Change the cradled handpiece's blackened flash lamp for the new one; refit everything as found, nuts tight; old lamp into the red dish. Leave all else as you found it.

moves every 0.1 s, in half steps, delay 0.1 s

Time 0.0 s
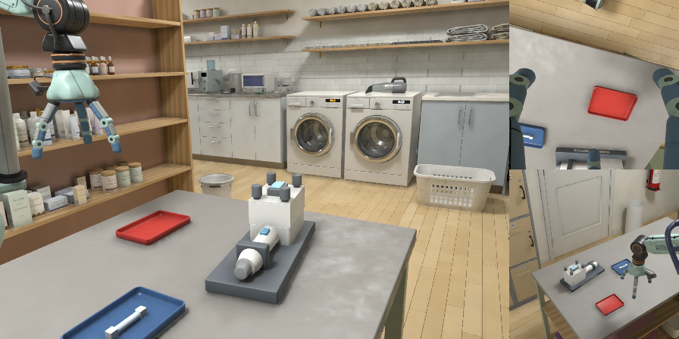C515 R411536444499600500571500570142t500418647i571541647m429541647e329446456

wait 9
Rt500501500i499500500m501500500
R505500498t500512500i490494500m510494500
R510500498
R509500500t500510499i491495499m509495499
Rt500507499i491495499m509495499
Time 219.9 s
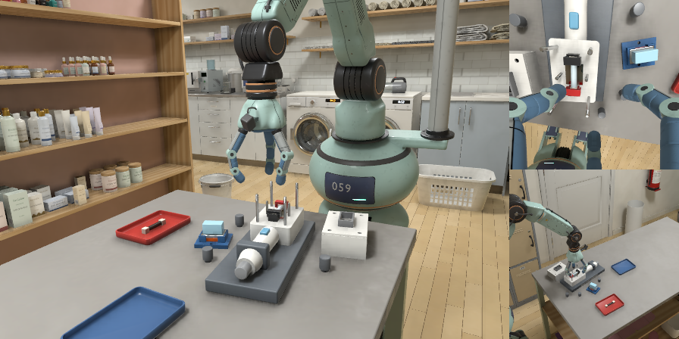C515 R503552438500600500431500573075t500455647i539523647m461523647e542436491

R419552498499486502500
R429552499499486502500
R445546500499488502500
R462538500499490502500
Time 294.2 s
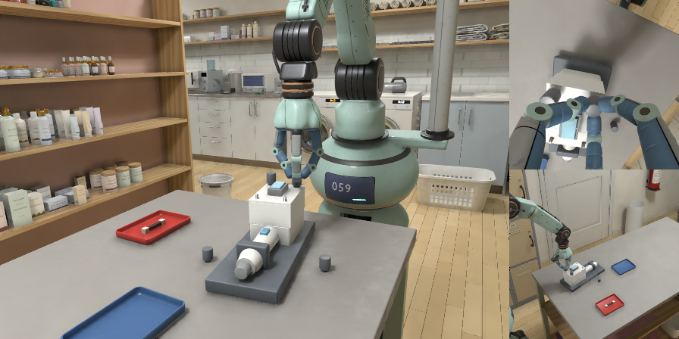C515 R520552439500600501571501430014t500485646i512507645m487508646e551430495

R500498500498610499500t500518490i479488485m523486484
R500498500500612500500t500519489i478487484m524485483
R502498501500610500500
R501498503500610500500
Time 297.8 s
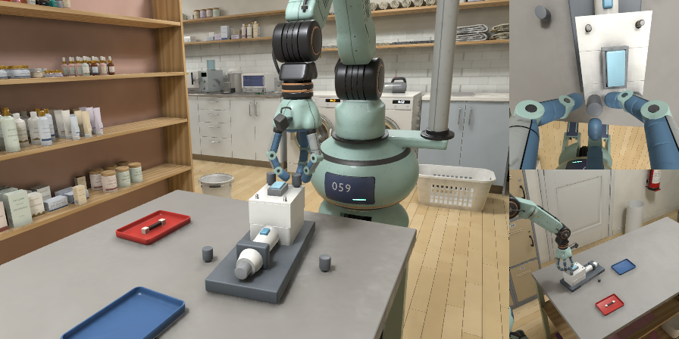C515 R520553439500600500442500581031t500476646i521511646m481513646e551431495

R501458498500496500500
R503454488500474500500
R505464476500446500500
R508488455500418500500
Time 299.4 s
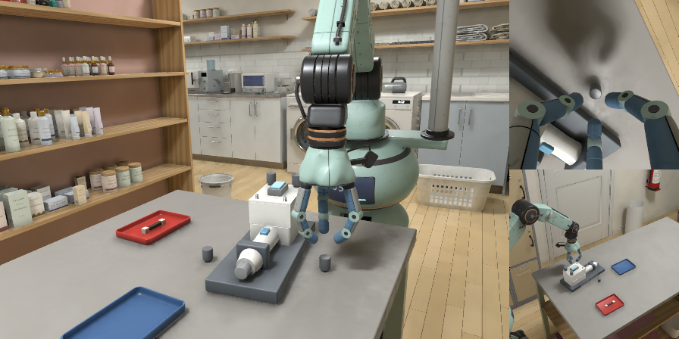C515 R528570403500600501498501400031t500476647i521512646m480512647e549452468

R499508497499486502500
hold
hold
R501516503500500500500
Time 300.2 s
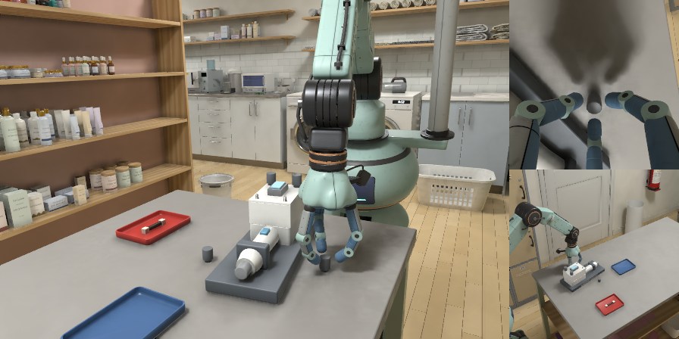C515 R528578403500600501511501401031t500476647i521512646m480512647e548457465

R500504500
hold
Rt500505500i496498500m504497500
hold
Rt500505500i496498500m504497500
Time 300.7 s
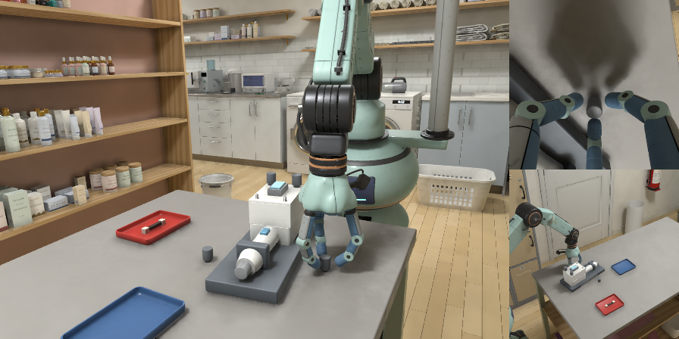C515 R528580403500600500511501401030t500477647i520511646m480512647e548458464

Rt500505500i496498500m504497500
Ri496498500m504498500
Rt500504498i495498498m505497498
Rt500508496i490494495m510494495
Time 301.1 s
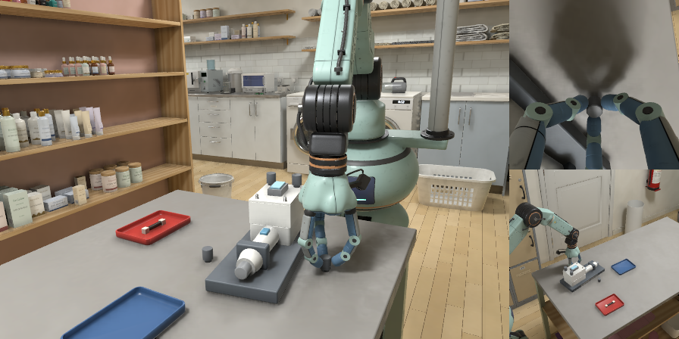C515 R528580403500600500511500401019t500483647i516509647m485509647e548458464

Rt500509496i489494494m511493494
hold
Rm511494494
Rt500508496i490494495
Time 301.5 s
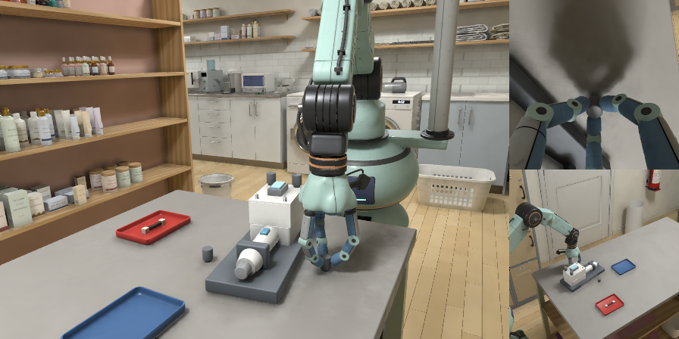C515 R528580403500600500511500401015t500485646i514508646m486508646e548458464

Ri489493494m512493493
Rt500509496
R500496500500496500500i488493494
R500478500500486500500t500509495m512493493
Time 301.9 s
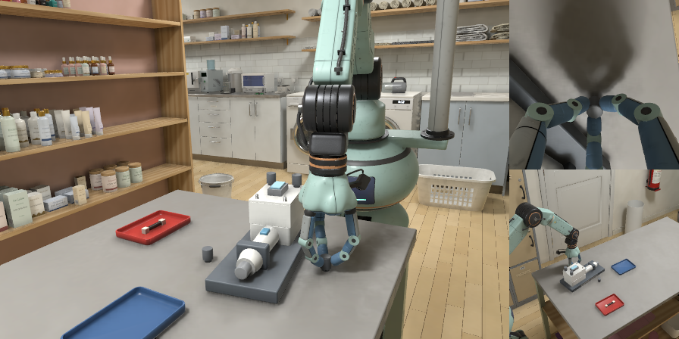C515 R528580403500600500511500401014t500486646i514508646m487508646e548458464

R499458502500470500500t500510495i488493493m513492493
R495442506500438500500i487493493
R490434511500406500500
R485432517500392500500t500511495i486492492m514492492
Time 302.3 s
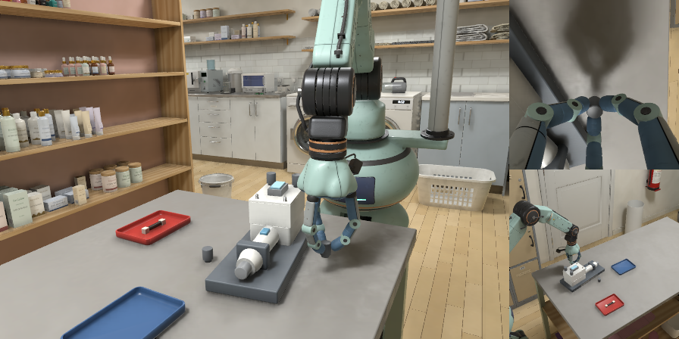C515 R527571403500600500536500407014t500486646i514508646m487508646e549453468

R479436521500390500500m515491491
R474440525502390501500
R470442530502388501500
R466446533502390501500
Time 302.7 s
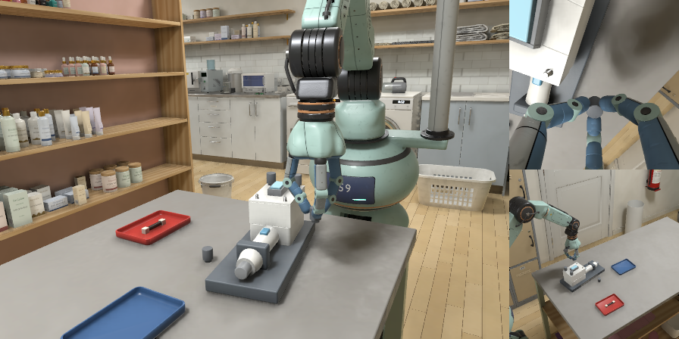C515 R523557408500600500593500463014t500486646i513508646m487508646e549445475

R464450533502390501500
R465462534500398500500
R466476533500410500500
R475500524502430501500
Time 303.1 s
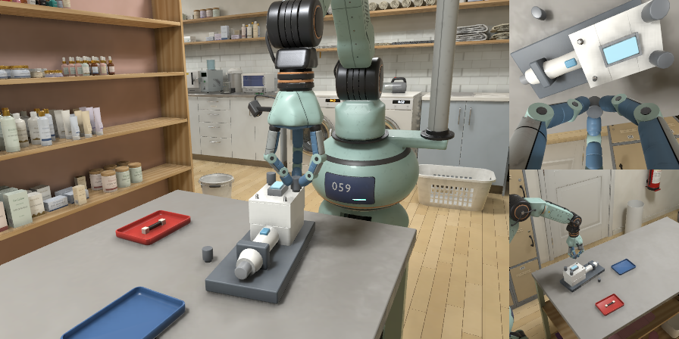C515 R515546415500600500591500542014t500486646i514508646m487508646e548439483

R488522510502452501500
R496520503500474500500
hold
hold
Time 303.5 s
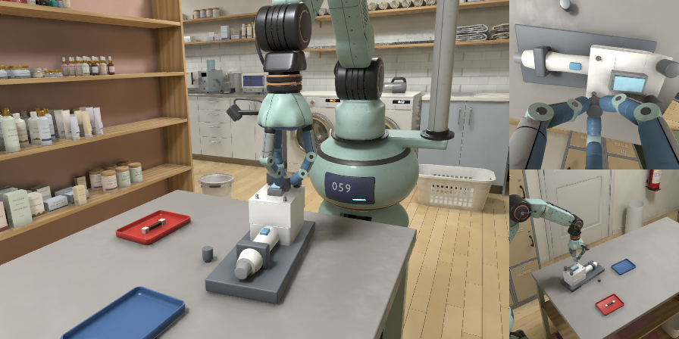C515 R512548418500600500568499573014t500486646i514508646m487508646e546439484

hold
hold
hold
R500502500
hold
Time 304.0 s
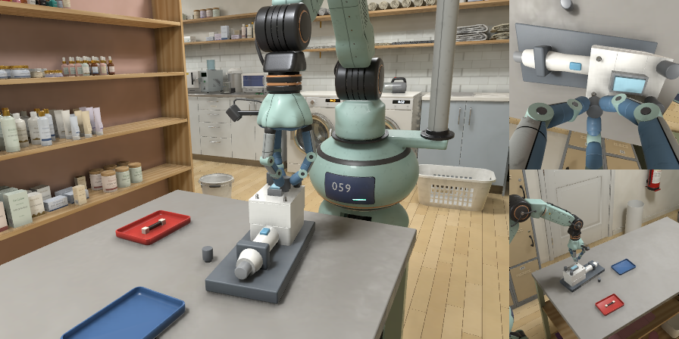C515 R512548418500600500568500573014t500486646i514508646m487508646e546439484

hold
hold
R501510498
R501520498
R499522497
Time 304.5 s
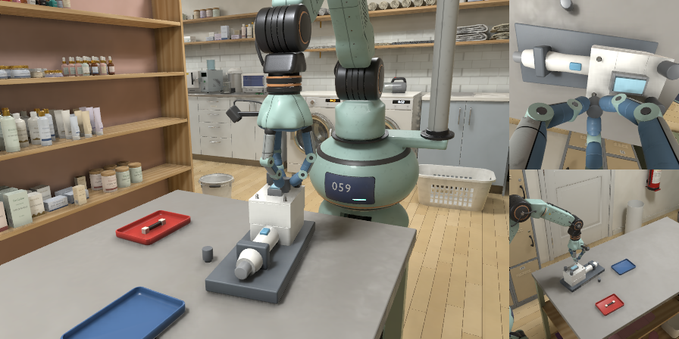C515 R512549418500600500568500573014t500486646i514508646m487508646e546440483

R498518499
R500510500
hold
hold
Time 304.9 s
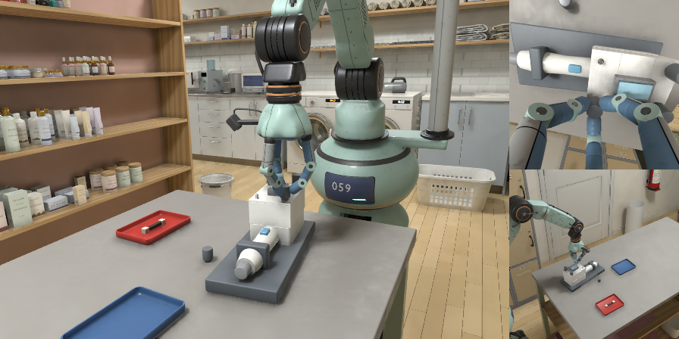C515 R512552418500600500568500573014t500486646i514507646m487507646e545441482

R502506501500524500500
R502506501500550500500
R500506500500580500500
R500506500500606500500
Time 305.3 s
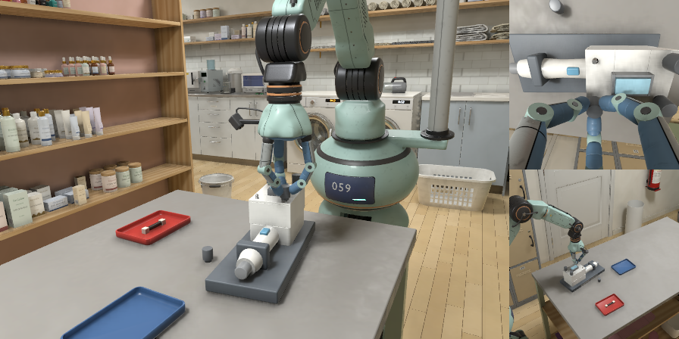C515 R512553418500600500577500564014t500486646i514507646m487507645e545441482

R502506501501616498500
R500506500501620498500
R500506500500618500500
R503504499500618500500
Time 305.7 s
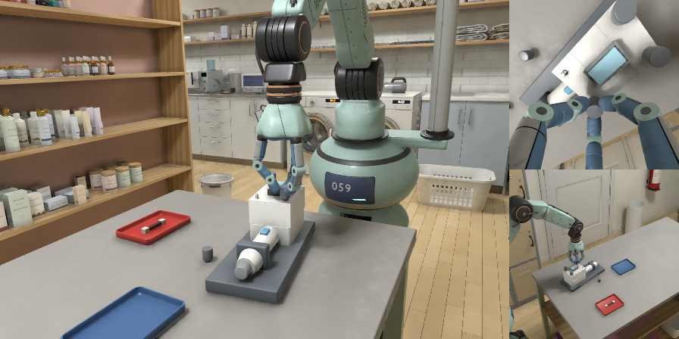C515 R512553418500600500598500481014t500486646i514507646m487508645e545441482

R503504499501620498500t500511494i485493492m513491492
R501506498501620498500
R501504498500620500500
R500504500500620500500
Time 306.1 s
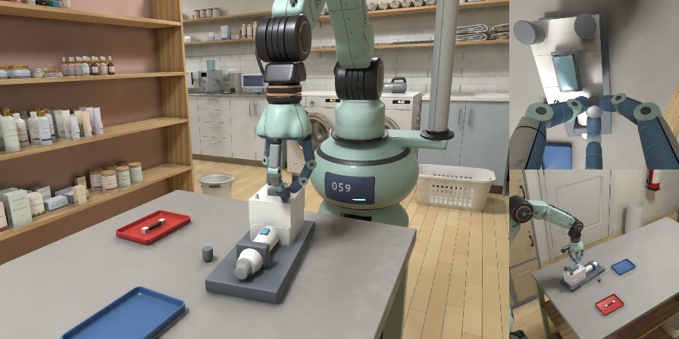C515 R512553418500600501548500412014t500485646i514507645m487507645e545441482

R500504500498618499500
R501504498498620499500
R501504498500620500500
R501504498500620500500
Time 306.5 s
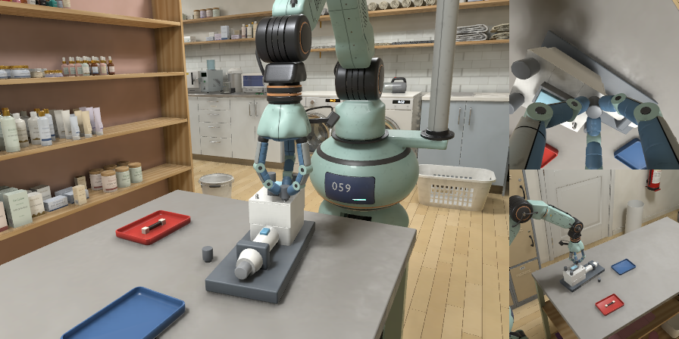C515 R512553418500600500461500408014t500485646i514507645m487507645e545441482

R501504498500620500500
R500504500498618499500
R500504500498618499500
R501504498500620500500
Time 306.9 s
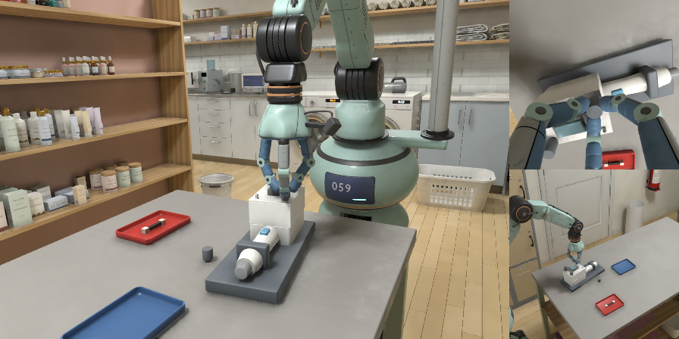C515 R512553418500600500408500461014t500485646i513507645m487507645e545441482

R501504498500620500500
R500504500500620500500
R500504500500620500500
R500504500500620500500
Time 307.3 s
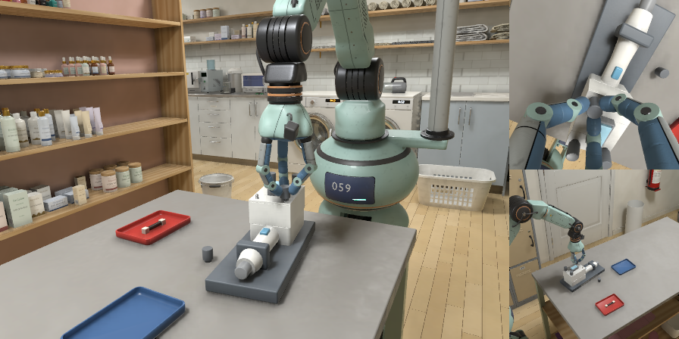C515 R512553418500600500418500557014t500486645i513507645m487507645e546441482

R500504500498620499500
R500502500498614499500t500509496i489494494m510493494
R500500500500592500500t500503499i496498499m504498499
R500498500500562500500t500499500i501501500m499501500
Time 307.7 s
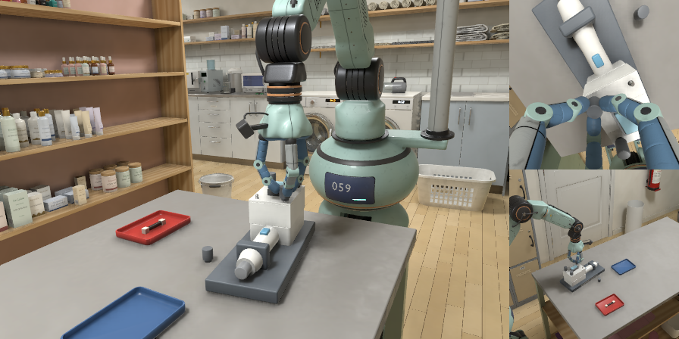C515 R512553418500600500491500600014t500485646i514507645m487507645e545441482

R500498500500512500500t500497500i502502500m497502500
R500500500500464500500t500496500i503502500m496502500
R500500500500422500500
R500500500500396500500t500497500i502501500
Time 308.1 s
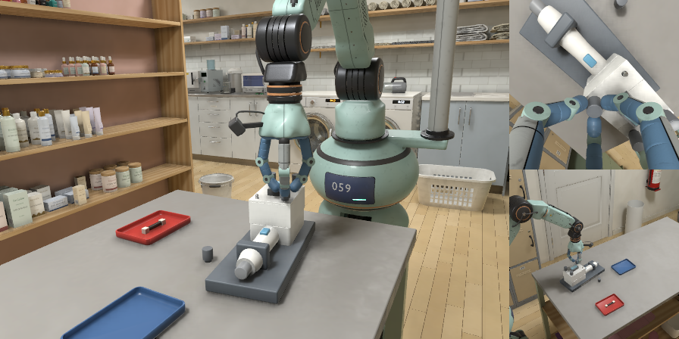C515 R512553418500600500504500600020t500482646i516509646m484509646e546441482

R500500500502386501500t500498500i502501500m498501500
R500500500502382501500t500498500i502501500
R500500500500380500500
R500500500500382500500t500498501m499501501
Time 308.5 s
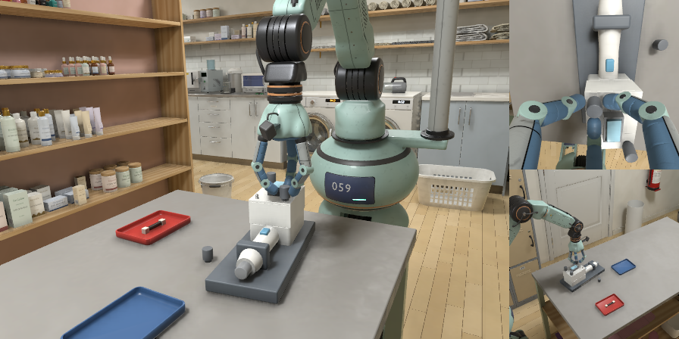C515 R512552418500600501429499570026t500479646i518510646m482511646e546441482

R500500500500384500500
R500500500500382500500
R500500500500382500500i500501501
R500500500500384500500
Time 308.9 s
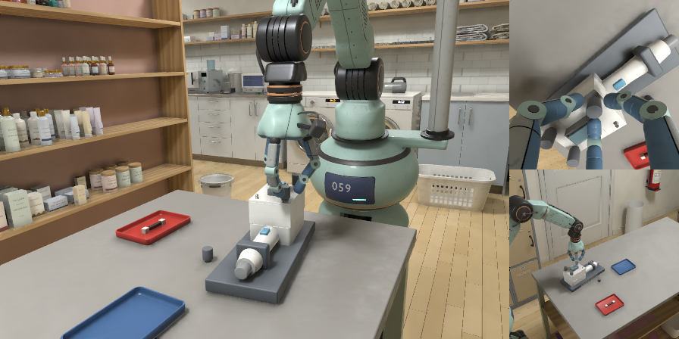C515 R512552418500600500401500488029t500477647i519511646m481512647e546441482

R500500500500382500500
R500500500502382501500
R500500500502382501500
R500500500500382500500
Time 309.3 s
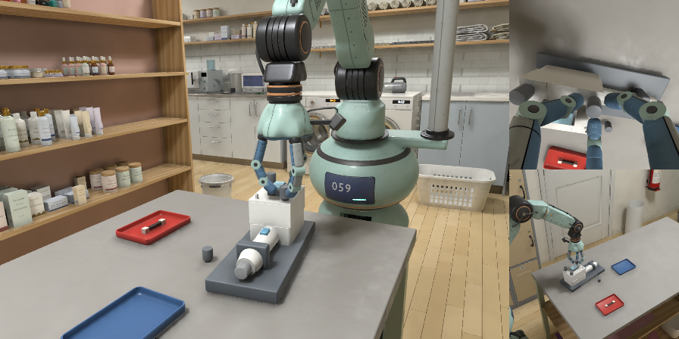C515 R512552418500600500446500416029t500477647i519512647m481512647e546441482

R500500500500382500500
R500500500500384500500
R500500500500384500500
R500500500500382500500
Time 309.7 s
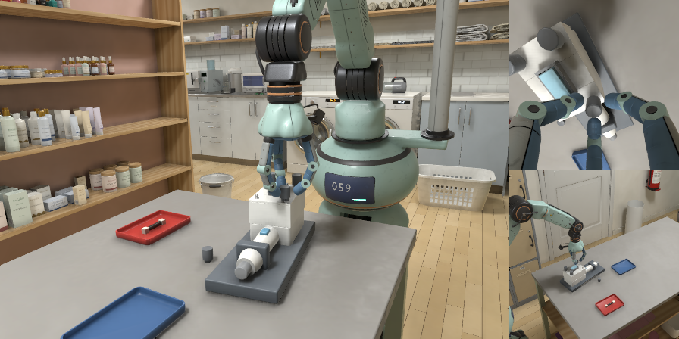C515 R512552418500600500531500405029t500477647i519512647m481512647e546441482

R500500500502380501500
R500500500501382503500
R500500500500382500500
R500500500500384500500
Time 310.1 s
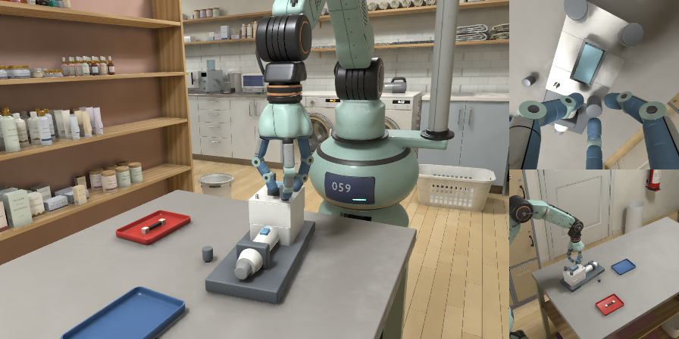C515 R512552418500600500594500465029t500477647i519512647m481512647e546441482

R500500500500384500500
R500500500500388500500t500506500i495497500m505497500
R500502500500408500500
R500504500500436500500t500506500i495497500m505497500
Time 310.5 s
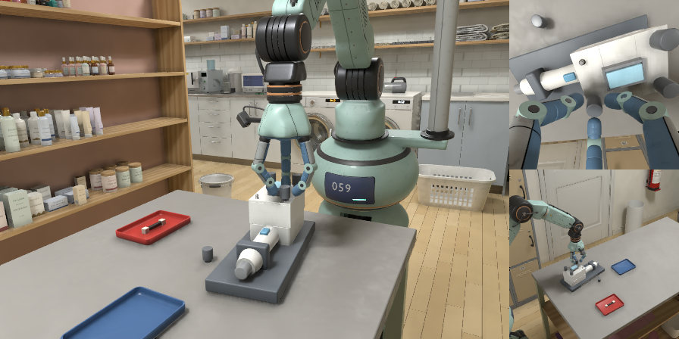C515 R512552418500600500587500549027t500478647i519511647m481511647e545441482

R500502500500466500500t500503499i496497498m504497498
Rt500507497i491494496m509495496
Rt500509495i488492493m511493493
R500500500t500509496
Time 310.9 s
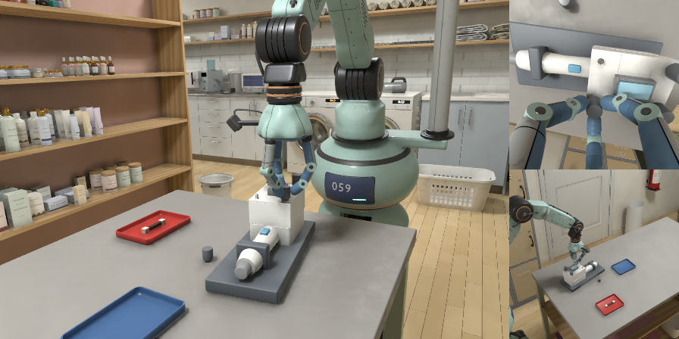C515 R512553418500600500568499573016t500484647i514509647m486508646e545441482

R500500500500504500500m510494495
R500500500500524500500
R500500500500548500500
R500500500500580500500
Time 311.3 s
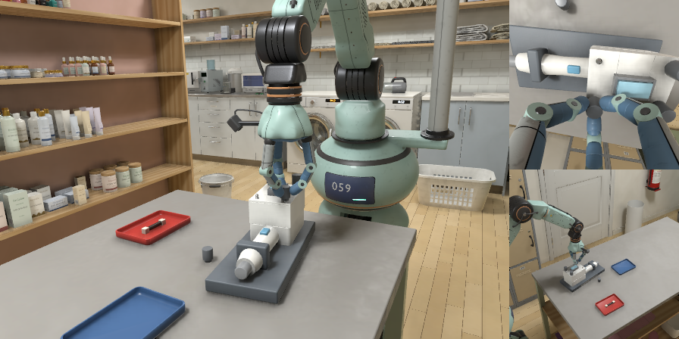C515 R512553418500600500573500568015t500485646i514508646m487508646e545441482

R500500500500604500500
R500500500500614500500t500510495i487493493m511494494
R500500500500618500500t500511495i486492492m513493493
R500500500500618500500t500512494i484491491m514492492
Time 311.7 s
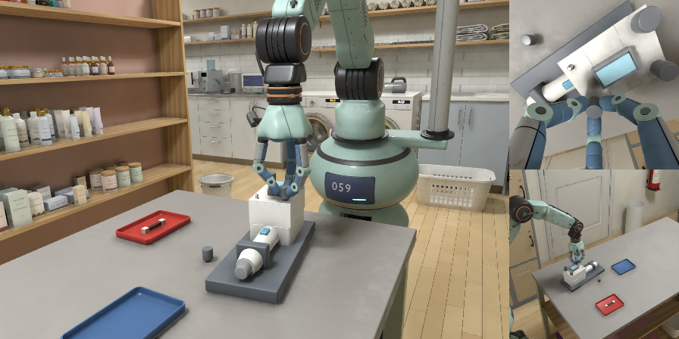C515 R512553418500600500600500503015t500485646i514508646m487508646e545441482

R500500500500618500500
R500498500500618500500
R500498500500618500500
R500500500498618499500
